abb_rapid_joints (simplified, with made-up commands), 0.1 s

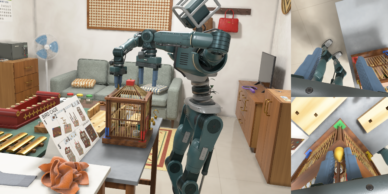R joints 101 45 -110 103 -85 76 -71, 460 -200 307, 0 0 -100, -80 -60 -1, 19. L joints 133 67 -124 112 -73 90 -100, 399 330 432, 0 0 -100, 64 -76 0, 64. Torso joints 491. Base. Camera 714 1606 689, -23 -94 -24, -97 22 5
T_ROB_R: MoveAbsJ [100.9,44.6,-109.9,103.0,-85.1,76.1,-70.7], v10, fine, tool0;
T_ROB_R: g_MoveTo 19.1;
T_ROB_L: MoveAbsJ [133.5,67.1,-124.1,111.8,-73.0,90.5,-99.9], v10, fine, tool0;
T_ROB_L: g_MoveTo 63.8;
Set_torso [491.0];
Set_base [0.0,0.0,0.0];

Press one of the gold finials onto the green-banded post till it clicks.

T_ROB_R: MoveAbsJ [100.3,44.5,-110.1,102.8,-85.6,75.6,-70.7], v40, fine, tool0;
T_ROB_R: g_MoveTo 0.0;
T_ROB_L: MoveAbsJ [133.4,67.0,-124.1,111.8,-73.0,90.4,-99.9], v10, fine, tool0;
